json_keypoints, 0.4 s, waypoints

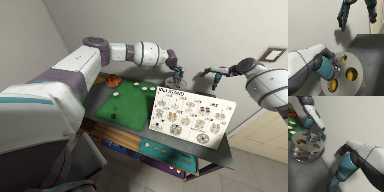R 959 103 194, 11 18 -98, 52 83 21, 119, tips 21 -14 152, 30 130 154, 6 130 154. L 870 317 148, 1 0 -100, -99 17 -1, 7, tips 21 -45 153, 35 -77 155, 8 -67 153. Base. Head 42 43. Camera 160 55 628, 54 49 -69, 67 -74 0
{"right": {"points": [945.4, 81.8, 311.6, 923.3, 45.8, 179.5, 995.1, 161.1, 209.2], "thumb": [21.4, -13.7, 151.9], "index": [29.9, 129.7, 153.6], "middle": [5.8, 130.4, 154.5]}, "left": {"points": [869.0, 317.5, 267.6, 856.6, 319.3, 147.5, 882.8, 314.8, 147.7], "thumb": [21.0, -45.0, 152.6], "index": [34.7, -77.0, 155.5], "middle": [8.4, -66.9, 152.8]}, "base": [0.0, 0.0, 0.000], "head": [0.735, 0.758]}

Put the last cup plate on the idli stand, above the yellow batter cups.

{"right": {"points": [945.8, 81.8, 311.3, 923.6, 45.8, 179.3, 995.4, 161.1, 208.9], "thumb": [21.2, -13.5, 151.9], "index": [30.0, 129.5, 153.6], "middle": [5.7, 130.2, 154.5]}, "left": {"points": [869.2, 317.3, 267.0, 855.6, 319.4, 147.0, 883.7, 314.6, 147.1], "thumb": [21.0, -43.7, 152.6], "index": [35.0, -77.6, 155.4], "middle": [8.4, -68.1, 152.9]}, "head": [0.735, 0.757]}
